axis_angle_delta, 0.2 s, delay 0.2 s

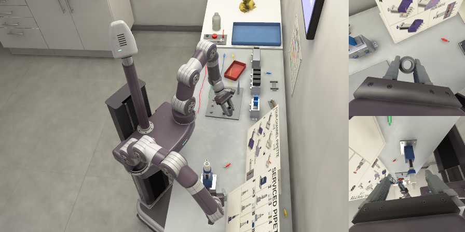R 418 -54 226, -48 58 -66, -77 -64 -1, 94. L 174 460 175, 52 -6 -85, -12 -99 -1, 38. Base. Camera 866 -647 1707, -47 44 -76, 76 64 -10

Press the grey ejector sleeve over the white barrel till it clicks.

right position: 0.0 0.0 0.0
left position: 4.3 -8.2 2.8; rotation: -0.01 0.00 -1.00 18.0; gripper: 2.9
base: 0.0 0.0 0.0
